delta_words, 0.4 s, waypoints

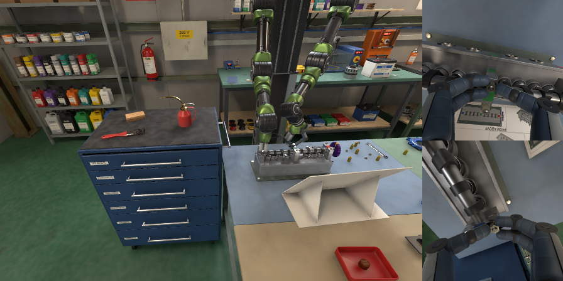R 262 651 851, 0 100 0, -29 0 -96, 7, tips 0 -12 126, 12 12 129, -12 12 129. L 447 650 909, 1 100 -1, 99 -1 14, 9, tips 0 13 128, 12 -13 130, -12 -13 130. Base. Camera 802, -1 56 83, 100 2 0

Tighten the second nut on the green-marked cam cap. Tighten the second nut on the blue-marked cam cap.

R right 0 cw 9 close 7t500504499i500496499m500495499 L right 1 cw 10 close 1t500501502i500497501m500507500 B500500500
